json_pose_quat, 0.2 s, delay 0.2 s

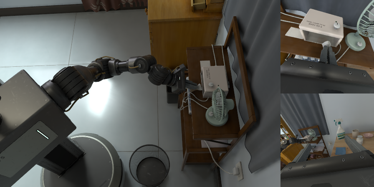R 471 -34 1091, 42 90 -9, 90 -42 -4, 110. L 302 711 846, 58 58 -57, 71 -71 0, 4. Camera 620 171 2006, -37 26 -89, 70 71 -8
{"right": {"position": [0.471, -0.034, 1.091], "rotation": [0.376, -0.630, -0.383, -0.561], "gripper": 0.110}, "left": {"position": [0.302, 0.711, 0.846], "rotation": [0.177, -0.819, -0.340, -0.426], "gripper": 0.004}}

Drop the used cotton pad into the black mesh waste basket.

{"left": {"position": [0.273, 0.692, 0.851], "rotation": [0.176, -0.820, -0.342, -0.425], "gripper": 0.000}}
